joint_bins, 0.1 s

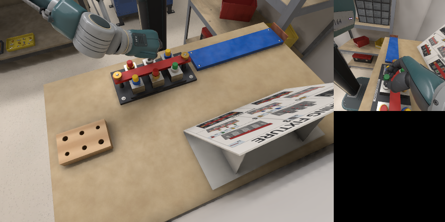R joints -48 115 28 119 153 -56 -56, 317 -153 976, -50 16 -85, 21 98 7, 12, tips 14 33 125, 25 61 126, 6 59 125, -10 43 56, -22 42 51. Torso joints 684. Base. Camera 757 -259 1386, -43 17 -89, 37 93 0

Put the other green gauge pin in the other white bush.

128 131 127 128 127 129 130 1 128 128 128 128 128 128 128 128 128 128 128 128 128 128 128 128 128 128 128
